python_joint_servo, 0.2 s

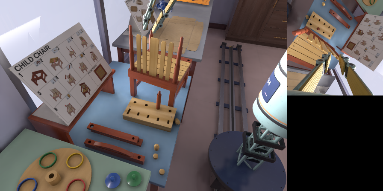R joints -2 24 131 -12 1 79, 709 21 491, 40 1 -92, 83 41 37, 33. Torso joints 226. Base. Camera 479 778 819, 24 -68 -70, -94 -33 0
arm.servo_j([-0.033, 0.420, 2.289, -0.202, 0.019, 1.382])
arm.gripper.move(0.033)
torso.move(0.226)
base.move(0.000, 0.000, 0.000)

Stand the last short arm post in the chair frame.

arm.servo_j([-0.044, 0.418, 2.305, -0.193, -0.011, 1.370])
